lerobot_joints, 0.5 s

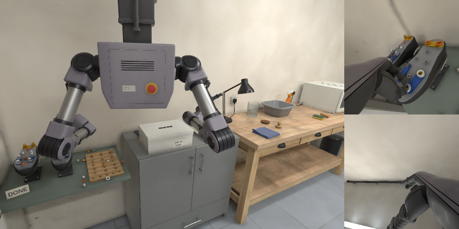R joints -46 18 139 42 64 -153, 237 -423 567, 2 -73 68, 82 40 41, 96, tips 15 -12 123, 26 105 124, 5 106 125, -16 106 122, -40 102 103. L joints -37 17 122 -23 -90 100, 197 438 199, 0 0 -100, -2 -100 0, 0, tips 14 -37 123, 21 -56 125, 5 -45 63, -12 -42 56, -28 -40 51. Torso joints 658. Base. Camera -862 -35 813, 93 -12 -34, -12 -99 3
{"right_j1.pos": -46.5, "right_j2.pos": 17.7, "right_j3.pos": 139.5, "right_j4.pos": 41.9, "right_j5.pos": 64.1, "right_j6.pos": -152.5, "right_grip.pos": 100, "right_thumb_x.pos": 15.0, "right_thumb_y.pos": -12.1, "right_thumb_z.pos": 123.1, "right_index_x.pos": 25.9, "right_index_y.pos": 105.4, "right_index_z.pos": 124.4, "right_middle_x.pos": 5.0, "right_middle_y.pos": 106.3, "right_middle_z.pos": 125.3, "right_ring_x.pos": -16.1, "right_ring_y.pos": 106.2, "right_ring_z.pos": 121.7, "right_little_x.pos": -39.7, "right_little_y.pos": 102.0, "right_little_z.pos": 103.2, "left_j1.pos": -36.9, "left_j2.pos": 17.3, "left_j3.pos": 121.8, "left_j4.pos": -22.8, "left_j5.pos": -89.8, "left_j6.pos": 100.2, "left_grip.pos": 0, "left_thumb_x.pos": 14.4, "left_thumb_y.pos": -37.2, "left_thumb_z.pos": 123.5, "left_index_x.pos": 21.2, "left_index_y.pos": -55.8, "left_index_z.pos": 124.7, "left_middle_x.pos": 5.0, "left_middle_y.pos": -44.9, "left_middle_z.pos": 62.9, "left_ring_x.pos": -11.7, "left_ring_y.pos": -42.4, "left_ring_z.pos": 55.9, "left_little_x.pos": -27.7, "left_little_y.pos": -39.7, "left_little_z.pos": 50.8, "t1.pos": 658.4, "forward.pos": 0.0, "left.pos": 0.0, "turn_left.pos": 0.0}

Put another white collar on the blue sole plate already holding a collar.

{"right_j1.pos": -46.5, "right_j2.pos": 17.7, "right_j3.pos": 139.5, "right_j4.pos": 42.0, "right_j5.pos": 64.1, "right_j6.pos": -152.6, "right_grip.pos": 100, "right_thumb_x.pos": 15.0, "right_thumb_y.pos": -12.0, "right_thumb_z.pos": 123.1, "right_index_x.pos": 25.9, "right_index_y.pos": 105.4, "right_index_z.pos": 124.4, "right_middle_x.pos": 5.0, "right_middle_y.pos": 106.3, "right_middle_z.pos": 125.3, "right_ring_x.pos": -16.1, "right_ring_y.pos": 106.2, "right_ring_z.pos": 121.8, "right_little_x.pos": -39.7, "right_little_y.pos": 102.0, "right_little_z.pos": 103.2, "left_j1.pos": -36.3, "left_j2.pos": 16.5, "left_j3.pos": 119.7, "left_j4.pos": -23.5, "left_j5.pos": -88.6, "left_j6.pos": 100.0, "left_grip.pos": 0, "left_thumb_x.pos": 15.9, "left_thumb_y.pos": -47.8, "left_thumb_z.pos": 119.6, "left_index_x.pos": 20.2, "left_index_y.pos": -45.9, "left_index_z.pos": 120.5, "left_middle_x.pos": 5.0, "left_middle_y.pos": -44.9, "left_middle_z.pos": 62.8, "left_ring_x.pos": -11.6, "left_ring_y.pos": -41.9, "left_ring_z.pos": 56.2, "left_little_x.pos": -27.2, "left_little_y.pos": -38.9, "left_little_z.pos": 51.4, "t1.pos": 658.4, "forward.pos": 0.0, "left.pos": -0.1, "turn_left.pos": 0.0}
